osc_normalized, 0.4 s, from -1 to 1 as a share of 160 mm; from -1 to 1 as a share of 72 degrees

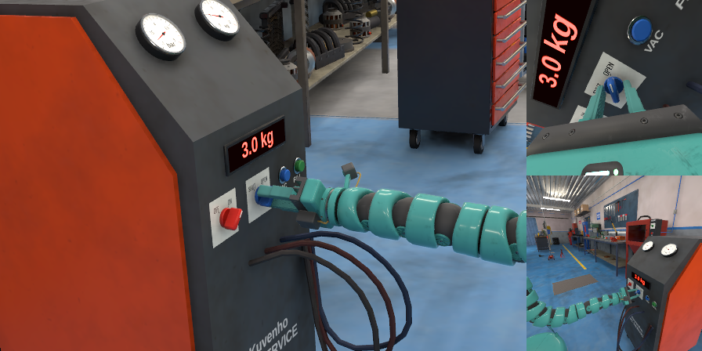R 769 -323 699, 98 -18 0, -12 -67 -73, 33. Camera 218 1106 1272, 34 -88 -33, -94 -34 -7

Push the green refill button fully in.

[-0.215, -0.087, 0.010, -0.023, 0.003, 0.000, 1.00]
